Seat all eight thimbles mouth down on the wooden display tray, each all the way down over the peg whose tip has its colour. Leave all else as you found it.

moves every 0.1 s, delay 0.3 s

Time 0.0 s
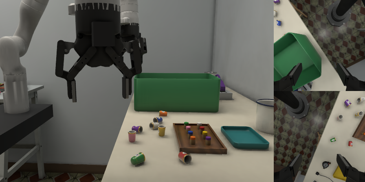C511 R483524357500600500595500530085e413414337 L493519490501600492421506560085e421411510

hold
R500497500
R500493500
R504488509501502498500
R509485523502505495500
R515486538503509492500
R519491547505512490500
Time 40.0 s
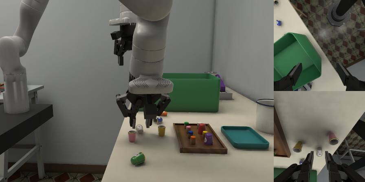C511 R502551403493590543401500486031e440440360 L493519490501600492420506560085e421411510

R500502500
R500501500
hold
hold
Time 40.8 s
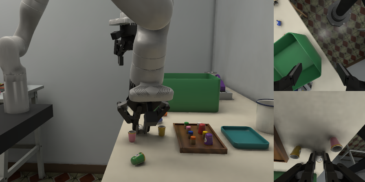C511 R502554403493590543401500486017e441441360 L493519490501600492420506560085e421411510

hold
R500496500
R501489500500499499500
R505478500499496493500
R509472501498493487500
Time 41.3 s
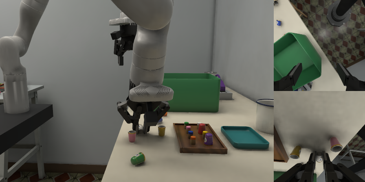C511 R502554403493590543401500486017e441440360 L493519490501600492420506560085e421411510

R512478503496491482500
R515490502495489479500
R516497502493487478500
R517498501492488478500
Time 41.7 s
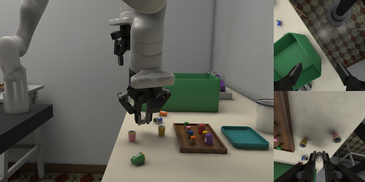C511 R506543403506591541404517476017e434432360 L493519490501600492420506560085e421411510

R516499503491488478500
R516501502490488478500
R515500503489489479500
R515500503488490480500
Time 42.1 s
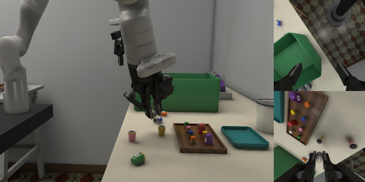C511 R513543404529590533421542455017e428426362 L493519490501600492420506560085e421411510

R516500502486490480500
R517502501484489480500
R517501502483489479500
R519502502480490479500
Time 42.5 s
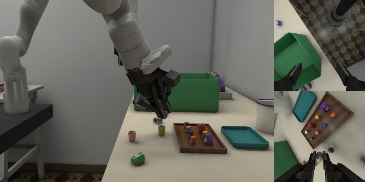C511 R520543405550583524446552434017e425424367 L493519490501600492420505560085e421411510

R519503503478491479500e492517562
R519502504477492480500e490525567
R519502501477493481500e488532570
R519501502477495482500e486540571
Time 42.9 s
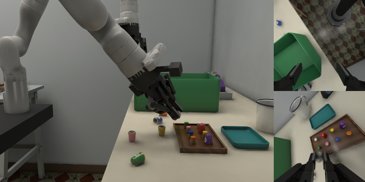C511 R529543406571569513475542413017e422428385 L493519490501600492420505560085e421411510

R517501503478496484500e485545566
R514500503482497487500
R511500502486499490500
R507501501491500494500
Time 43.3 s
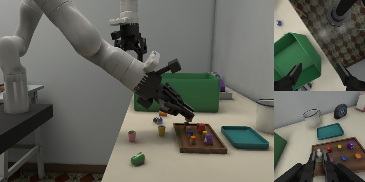C511 R536544407585553501490518402017e417443413 L493519490501600492420505560085e421411510

R503501502495500497500
hold
hold
hold
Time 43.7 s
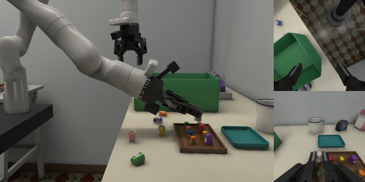C511 R540544408591542494493500400017e413455425 L493519490501600492420505560085e421411510

hold
R500501500500500499500
R501502500499500497500
R501504501499500496500
R500505501
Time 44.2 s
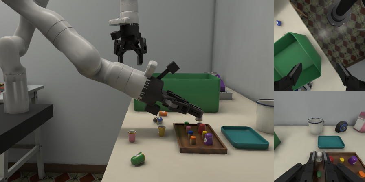C511 R540544408591541494494500400017e413455426 L493519490501600492420506560085e421411510

R500506500
R500506500
R500506500
R500505500
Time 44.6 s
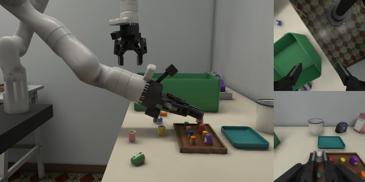C511 R540546408593537494493500400017e413460428 L493519490501600492421506560085e421411510

R500506500
R500506500
R500506500
R500505500500500500510
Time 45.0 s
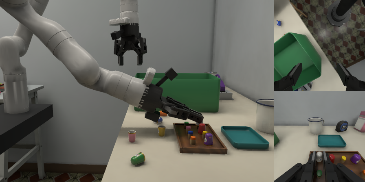C511 R540548408592537494494500400017e414462429 L493519490501600492420506560085e421411510

R500503499500500500508
R500502500
hold
hold
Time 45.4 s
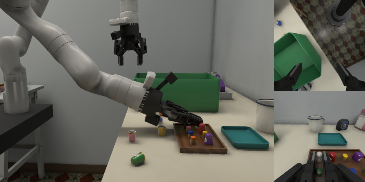C511 R540550408593537494494500400017e414463429 L493519490501600492421506560085e421411510

hold
hold
hold
R500496499
R499490498502500501500
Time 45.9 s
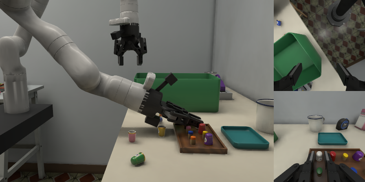C511 R540551408593537494494500400025e414463429 L493519490501600492420506560085e421411510

R494483493510503503500
R489481487519506505500
R483487481527508508500
R479496478533511511506
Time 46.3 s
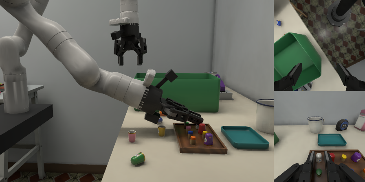C511 R538545406591541495490510401025e415456425 L493519490501600492421506560085e421411510

R478498476535513513500
R478498478535514513500
R479498477533516514500
R479499478532516515500
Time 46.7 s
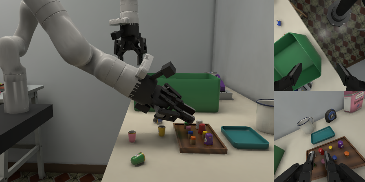C511 R530543397584554501471547417025e421434397 L493519490501600492420506560085e421411510

R479498477531518516500
R478499475530520517500
R478499478529521517500
R478499476528522518500
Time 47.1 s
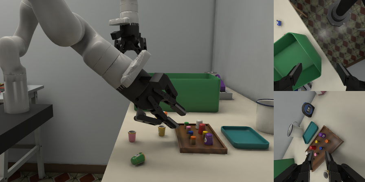C511 R521542386573568510441569459031e422422367 L493519490501600492421506560085e420411510

R478500476527523520500
R479499476525524520500
R479500477523525520500
R479502477521525521500
